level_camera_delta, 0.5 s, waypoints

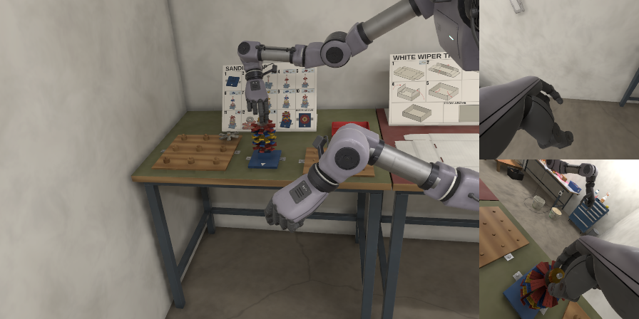R 32 541 1311, 0 100 0, 7 0 -100, 28, tips 15 25 125, 22 67 126, 5 68 126, -11 41 66, -27 38 59. L 54 534 694, -6 93 36, 95 -6 32, 36, tips 15 -11 124, 24 -82 126, 5 -43 74, -11 -40 66, -27 -38 59. Base. Camera 1494, -5 47 88, 100 10 0

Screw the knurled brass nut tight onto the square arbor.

R500501499501585500483t502521494i499490497m500490496r500500495l500500497 L500500500500500500501t500501500i500500500m500499499r500500500l500500500 B500500500
